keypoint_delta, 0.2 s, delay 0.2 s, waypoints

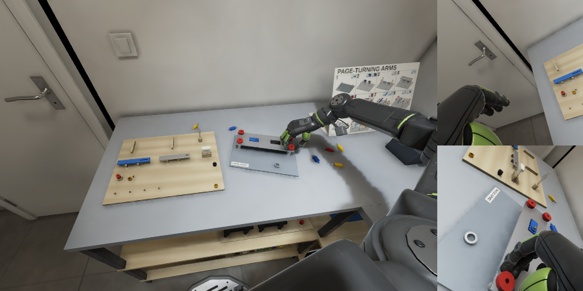R 298 516 498, 0 100 0, -98 0 19, 22, tips 15 27 124, 24 65 126, 6 65 125, -10 41 66, -21 39 60. L -390 197 141, 0 100 0, 39 0 -92, 96, tips 15 12 123, 21 -106 124, 4 -106 125, -13 -107 122, -28 -104 102. Base. Head -23 46. Camera 572, 0 72 70, 100 0 0

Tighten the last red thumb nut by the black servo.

R500501501480499502521499494t504532487i497481493m499484493r500500495l501501496 L500500499500500501500500501 B500500500
